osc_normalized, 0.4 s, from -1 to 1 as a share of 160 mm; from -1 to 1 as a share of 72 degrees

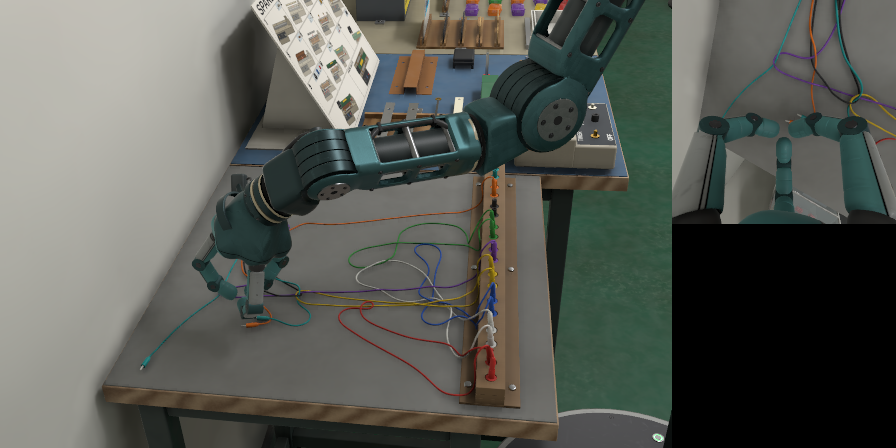R 575 190 39, 24 -1 -97, -97 8 -24, 13, tips 0 -15 137, 13 7 136, -13 7 137. Base. Camera 289 978 677, 16 -83 -54, -99 -16 -6

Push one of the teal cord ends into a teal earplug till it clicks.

[-0.118, 0.039, 0.011, -0.001, 0.003, 0.051, 0.81, 0.000, 0.000, 0.000, 0.000, 0.000, 0.000, 0.000, 0.000, 0.000, 0.000, 0.000, 0.000]
